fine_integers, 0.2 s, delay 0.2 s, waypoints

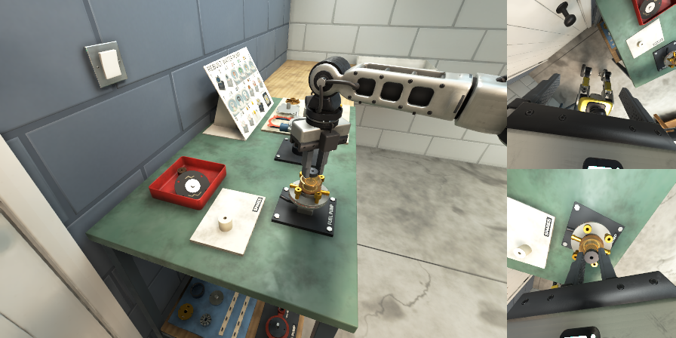R 462 -348 134, 0 0 -100, -11 -99 0, 25. L 380 136 457, 0 0 -100, 0 -100 0, 110. Base. Head -25 36. Camera 119 -37 458, 73 -34 -59, -42 -91 0
46211,-34841,13386,-31358,1747,-55,2504,38014,13577,45727,31409,18,26,11000,0,0,0,-4368,6281

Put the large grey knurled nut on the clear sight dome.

46198,-34886,13286,-27189,15762,-57,2051,37990,13652,45817,31408,13,21,11000,4,21,4,-4304,6221
